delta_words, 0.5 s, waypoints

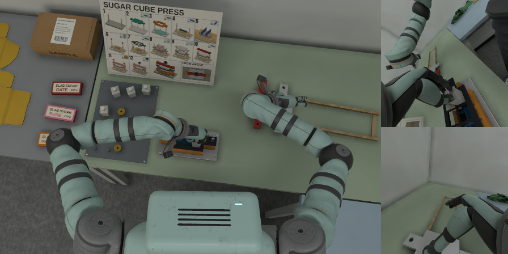R 347 1116 458, 32 77 55, 93 -16 -31, 81, tips 12 -17 100, 17 93 103, 3 96 102. L 21 1109 295, 1 100 2, -99 1 -13, 6, tips 12 -29 104, 20 -46 105, 5 -49 106. Base. Camera 1234, 0 96 29, 100 0 0

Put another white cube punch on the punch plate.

R right 0t500500500i500503498m500500500 L left 1 down 17 close 6t499490497i499503499m500507497 B500500500
